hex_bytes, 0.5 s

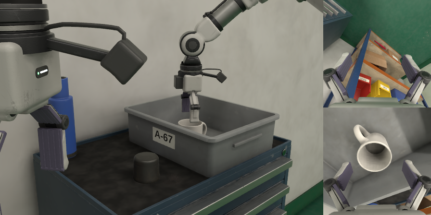R 84 321 1009, -1 100 0, 17 0 -99, 96. L -117 158 270, 0 100 0, -17 0 -99, 96. Camera 435, 0 28 96, 100 0 0

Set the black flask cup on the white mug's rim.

486B676C97FF80C9070007F8807806800800800000
